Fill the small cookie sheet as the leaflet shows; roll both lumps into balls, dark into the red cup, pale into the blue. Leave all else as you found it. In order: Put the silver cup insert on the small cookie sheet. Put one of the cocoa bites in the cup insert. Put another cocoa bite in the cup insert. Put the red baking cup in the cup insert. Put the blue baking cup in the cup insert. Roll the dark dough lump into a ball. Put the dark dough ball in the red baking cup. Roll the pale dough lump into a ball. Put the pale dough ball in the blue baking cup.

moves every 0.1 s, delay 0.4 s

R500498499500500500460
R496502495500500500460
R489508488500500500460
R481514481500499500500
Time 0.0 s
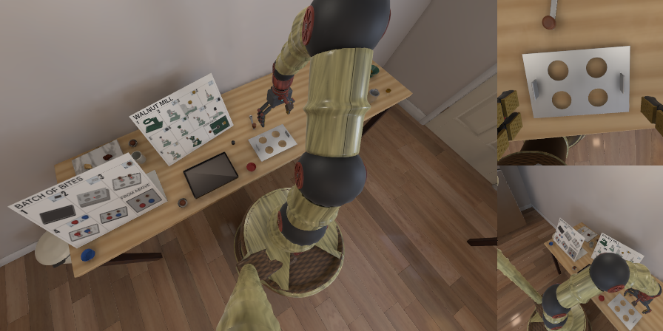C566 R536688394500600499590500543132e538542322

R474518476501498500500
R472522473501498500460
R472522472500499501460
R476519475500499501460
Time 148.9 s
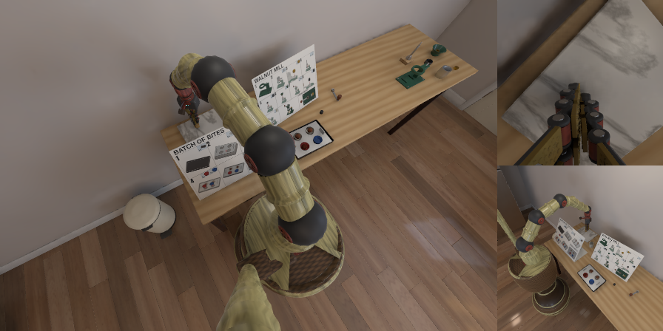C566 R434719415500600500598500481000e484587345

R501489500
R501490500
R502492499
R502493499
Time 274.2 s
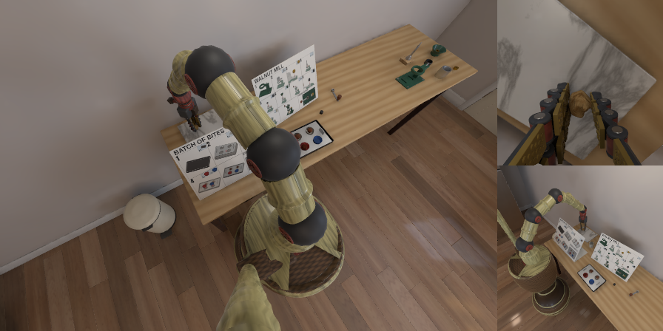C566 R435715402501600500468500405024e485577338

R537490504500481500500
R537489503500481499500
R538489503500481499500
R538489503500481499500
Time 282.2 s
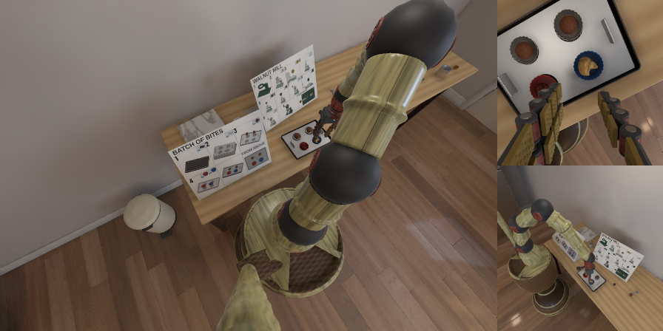C566 R593701380500600501600500505046e566550324

R494488488
R498495496
hold
hold
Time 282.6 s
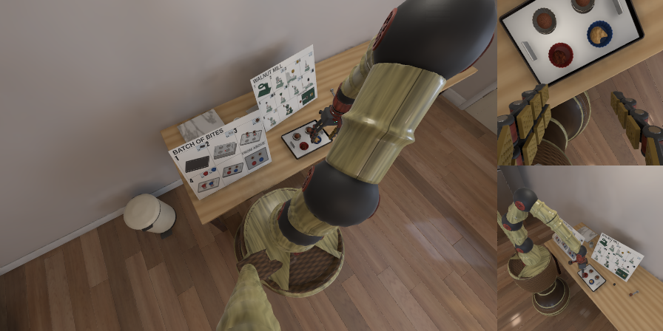C566 R588688368501600501600499505079e559539308

hold
hold
hold
hold
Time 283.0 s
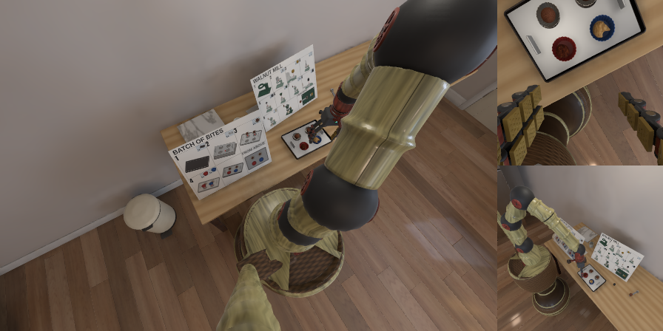C566 R587686366500600500600500505091e557537305

hold
hold
hold
hold
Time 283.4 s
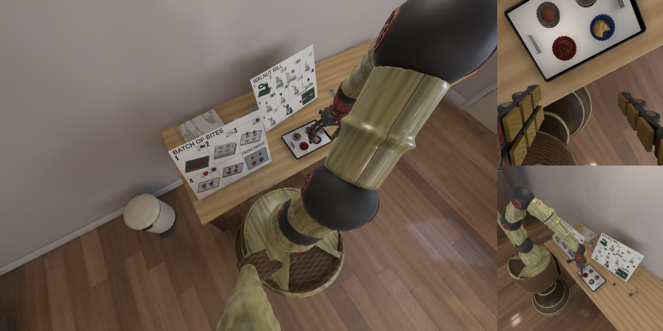C566 R587686366500600500600500505091e557537305

hold
hold
hold
hold
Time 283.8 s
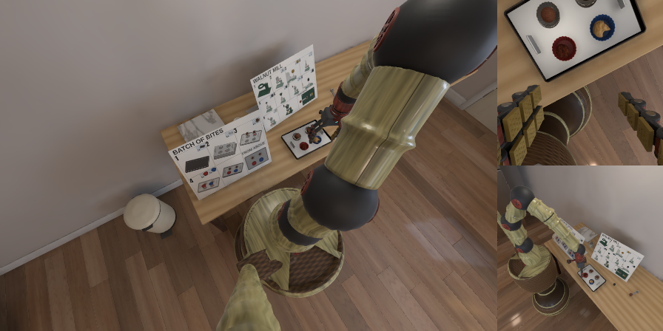C566 R587686366500600500600500505091e557537305

hold
hold
hold
hold
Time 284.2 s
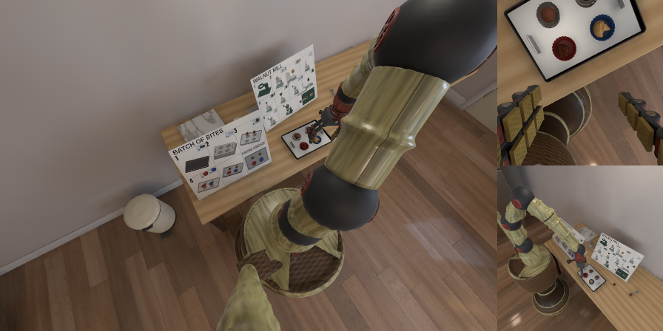C566 R587686366500600500600500505091e557537305

done
